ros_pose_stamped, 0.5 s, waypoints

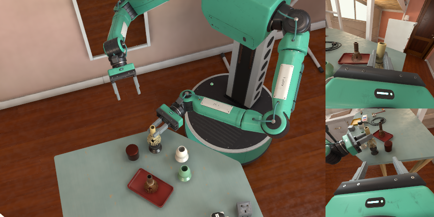R 635 -172 162, 47 74 -49, 85 -53 0, 77. L 702 14 136, 99 -10 0, -10 -99 -1, 20. Camera 1274 614 1599, -39 -37 -84, -63 78 -4
right_pose: {position: {x: 0.6348, y: -0.1723, z: 0.1623}, orientation: {x: -0.757, y: -0.417, z: -0.441, w: 0.243}}
right_gripper: {position: 0.0767}
left_pose: {position: {x: 0.7018, y: 0.0140, z: 0.1359}, orientation: {x: 0.707, y: -0.040, z: 0.706, w: 0.031}}
left_gripper: {position: 0.0203}

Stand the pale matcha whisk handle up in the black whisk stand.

right_pose: {position: {x: 0.6349, y: -0.1722, z: 0.1624}, orientation: {x: -0.757, y: -0.417, z: -0.441, w: 0.243}}
left_pose: {position: {x: 0.7016, y: 0.0151, z: 0.0971}, orientation: {x: 0.707, y: -0.040, z: 0.706, w: 0.031}}
left_gripper: {position: 0.0000}
